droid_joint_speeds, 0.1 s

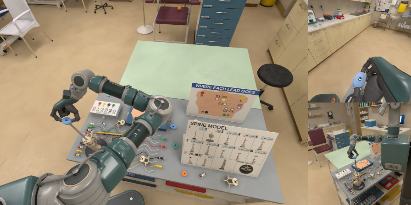R joints 63 53 -58 113 113 -72 -4, 396 -47 375, -46 20 -86, 37 93 2, 25, tips 17 19 107, 17 74 107, 6 45 63, -10 43 56, -22 42 51. Torso joints 845. Base. Camera -44 -329 969, 56 -15 -82, -33 -94 -5

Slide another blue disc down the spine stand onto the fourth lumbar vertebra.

[-0.05, 0.01, -0.01, -0.01, -0.02, 0.02, -0.05, 0.89, 0.000, 0.000, 0.000, 0.000, 0.000, 0.000, 0.000, 0.000, 0.000, 0.000, 0.000, 0.000, 0.000, 0.000, 0.000, 0.000, 0.000, 0.000, 0.00]
